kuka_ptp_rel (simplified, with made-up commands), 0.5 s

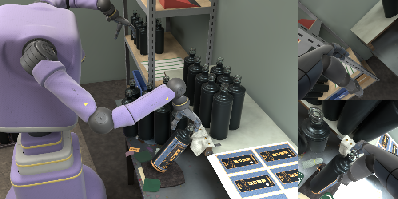R joints 53 42 -28 80 47 -90 13, 580 -408 215, -34 1 -94, 94 0 -34, 77, tips 19 12 108, 26 105 95, 7 105 95. L joints 77 74 -66 128 57 -73 56, 490 303 334, 0 1 -100, -100 0 0, 83, tips 17 11 104, 26 -92 107, 7 -92 107. Torso joints 276. Camera 207 -1430 1029, 20 82 -53, 97 -24 0

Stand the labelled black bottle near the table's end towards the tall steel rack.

R: PTP_REL {A1 -1.04, A2 0.96, A3 0.62, A4 2.56, A5 0.58, A6 -1.03, A7 1.06}
R: GRIP(33.9)
R: SET_thumb({thumb_x -0.7, thumb_y 17.4, thumb_z -2.6})
R: SET_index({index_x 0.0, index_y -27.1, index_z 4.8})
R: SET_middle({middle_x 0.0, middle_y -24.8, middle_z 9.4})
L: PTP_REL {A1 -0.03, A2 -0.26, A3 -0.06, A4 -0.48, A5 -0.01, A6 0.06, A7 -0.20}
